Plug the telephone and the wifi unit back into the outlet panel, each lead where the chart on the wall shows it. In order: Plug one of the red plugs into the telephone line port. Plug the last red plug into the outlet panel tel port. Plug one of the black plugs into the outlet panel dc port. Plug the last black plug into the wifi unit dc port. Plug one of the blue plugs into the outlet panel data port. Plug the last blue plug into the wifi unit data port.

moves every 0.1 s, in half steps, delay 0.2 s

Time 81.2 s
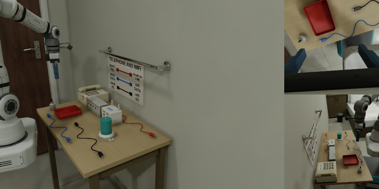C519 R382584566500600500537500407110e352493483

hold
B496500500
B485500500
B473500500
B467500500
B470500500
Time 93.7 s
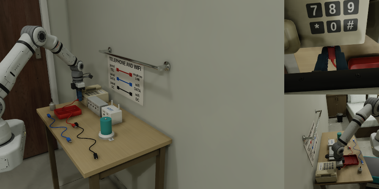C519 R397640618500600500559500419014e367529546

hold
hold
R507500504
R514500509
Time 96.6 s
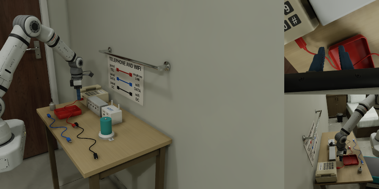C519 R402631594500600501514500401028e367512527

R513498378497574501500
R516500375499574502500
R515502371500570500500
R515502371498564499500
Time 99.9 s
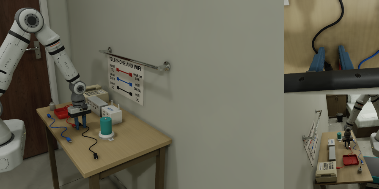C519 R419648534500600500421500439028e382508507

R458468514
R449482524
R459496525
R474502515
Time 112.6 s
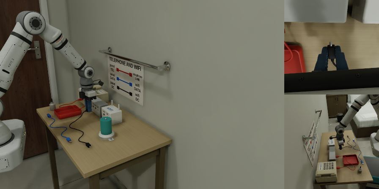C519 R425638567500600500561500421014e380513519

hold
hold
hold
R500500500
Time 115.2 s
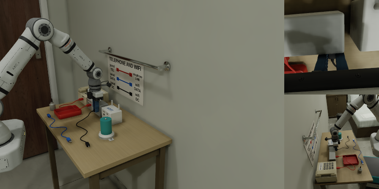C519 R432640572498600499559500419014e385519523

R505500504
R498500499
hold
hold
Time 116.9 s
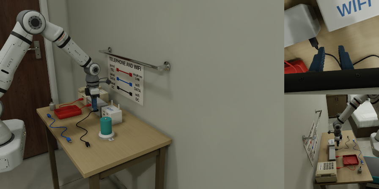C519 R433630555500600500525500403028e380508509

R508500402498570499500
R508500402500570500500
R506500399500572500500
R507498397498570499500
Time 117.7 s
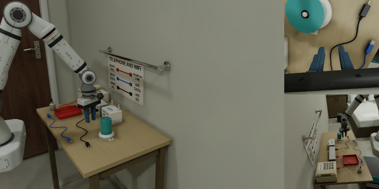C519 R437630514500600501432500426028e378502489

R508514408500538500500
R505522437500518500500
R503518470
R501508490498500499500
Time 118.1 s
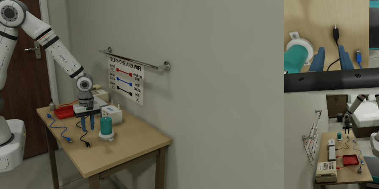C519 R439632493500600501411500454028e380502482

hold
R500500500
hold
R497512501
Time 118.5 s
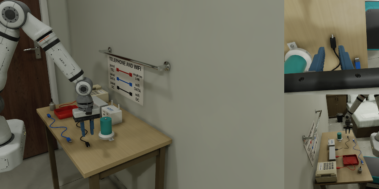C519 R439634491500600500411500455028e381502482

R493538502500498500500
R491560503500496500500
R493568502
R496556501
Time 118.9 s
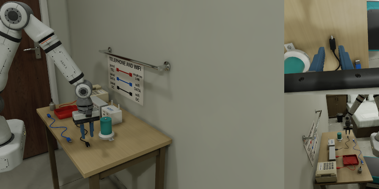C519 R438641491500600500411500454028e386505483

R500538500
R500520500
R500508500500500500500
hold
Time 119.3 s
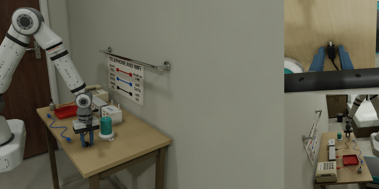C519 R438649491500600500412500453028e392509484

hold
R498504499499500502472
hold
hold
hold
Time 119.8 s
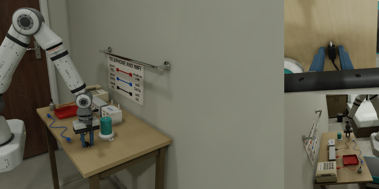C519 R438649491500600500412500453019e392509484

hold
hold
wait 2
R496476499499496502500
R498446499499486502500
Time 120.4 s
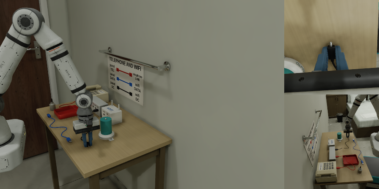C519 R438649491500600500412500453014e392509484

R502408507500468500500
R502390515500450500500
R503390537500436500500
R504406560500430500500
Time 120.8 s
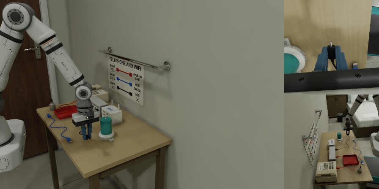C519 R438633493500600500423500436014e380502482

R508434582500426500500
R508460595502426501500
R508482601501428503500
R508494603501428503500
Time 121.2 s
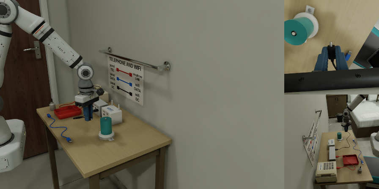C519 R439619507500600500463500407014e371499486

R509504605500428500500
R509512605502428501500
R508534601502428501500
R509558591502430501500
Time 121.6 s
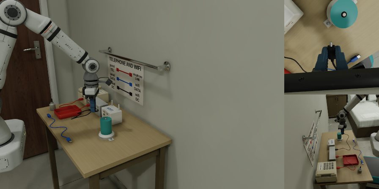C519 R440619529500600499513499401014e376502495

R508586561502436501500
R513598533502448501500
R520580517503468499500
R526546517
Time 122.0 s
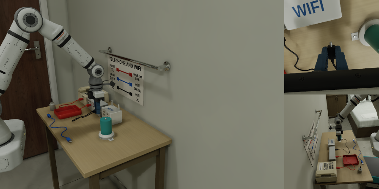C519 R442634542499600499554500416014e386510506

R519516512
hold
hold
hold
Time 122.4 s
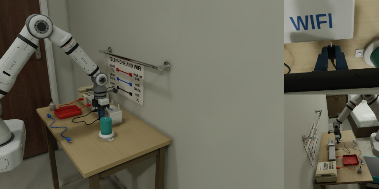C519 R446640545500600500559500419014e391514509

R500500500
R504500501
R510500503
R513500504
R511500505
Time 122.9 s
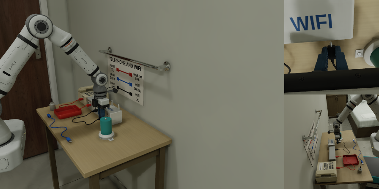C519 R446640545500600500559500419014e391515509

R510498507
R508498507
R509500505
R507500504
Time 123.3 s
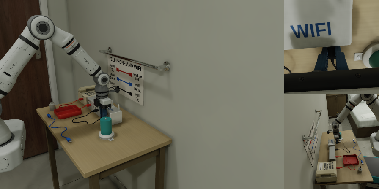C519 R448640546500600500559500419014e392516510

R507500504
hold
hold
hold
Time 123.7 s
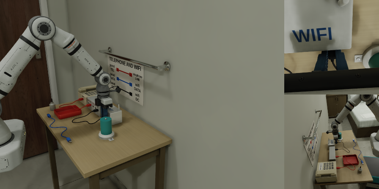C519 R449640547499600500559500419014e393516510

R505500504
R509500505
R512500508
R514500509
R515500511501500498500
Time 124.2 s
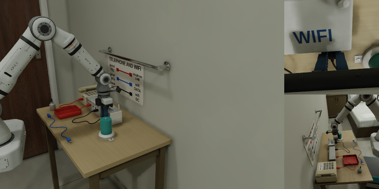C519 R450640547499600500559500419014e393517511

R512500508
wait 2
R505500504
R498500499
R499500497
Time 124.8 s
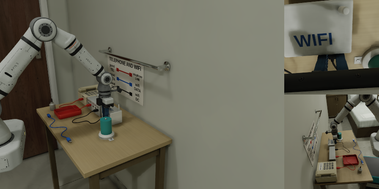C519 R450640548499600499559500419014e394518511

hold
hold
R499500497500500500514
R499500497500500500510
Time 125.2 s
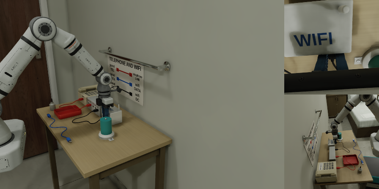C519 R451640548500600500559500419014e393517511

hold
R498500499
R498486499500498500500
R498458499500494500504
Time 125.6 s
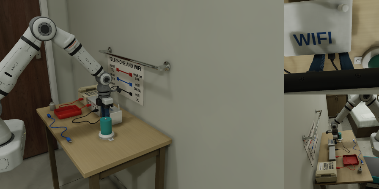C519 R450640547500600500559500419024e393517510

R475444505500484500500
R436454518500468500500
R397476528499452502500
R380488534499442502500
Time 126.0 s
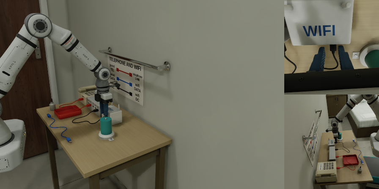C519 R445632549500600500568500426028e387512508

R378496535500436500500
R378498535500432500500
R378500535500430500500
R380500534499428502500
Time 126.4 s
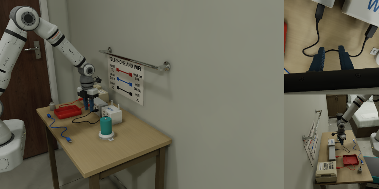C519 R421630556500600500592500461028e373505509

R380500534499428502500
R380500534499430502500
R378500535501432503500
R378500535501434503500
